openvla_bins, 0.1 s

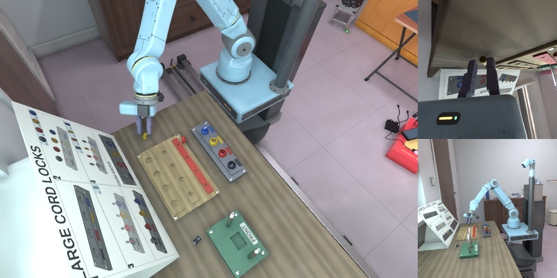R -195 -28 808, -7 91 42, 100 8 -1, 19. Base. Camera 695, 4 -53 -85

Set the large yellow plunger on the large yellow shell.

127 129 129 128 128 128 66 128 128 128
